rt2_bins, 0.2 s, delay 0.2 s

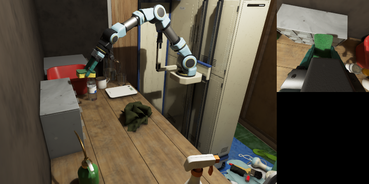R 220 -863 299, 5 -64 -77, -100 -8 1, 51. Camera 1288 -1018 676, -82 37 -43, 40 92 1

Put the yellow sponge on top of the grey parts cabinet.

0 136 94 126 128 128 129 109
